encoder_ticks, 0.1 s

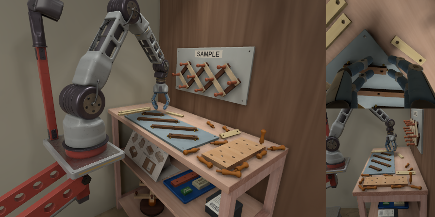R joints -11 28 107 -1 44 58, 814 99 60, 1 -1 -100, 69 -73 1, 33, tips 18 -24 147, 18 25 147, -18 25 147, -18 -25 146. Torso joints 375. Base. Camera 18 -700 371, 69 67 -28, 70 -71 2
1921,2367,3268,2036,2554,2713,33,18,-24,147,18,25,147,-18,25,147,-18,-25,146,375,0,0,2048

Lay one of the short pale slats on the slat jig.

1933,2400,3213,2038,2574,2466,33,18,-24,147,18,25,147,-18,25,147,-18,-25,147,375,0,0,2048
